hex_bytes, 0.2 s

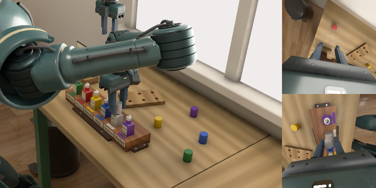R -27 601 987, 0 100 1, -70 0 -72, 31. L -85 532 1421, 0 100 0, 78 0 -62, 40. Base. Camera 699, 4 49 87, 100 -7 0

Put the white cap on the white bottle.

7FD7FC7F77FB805850A35800800800800800800A26800800800
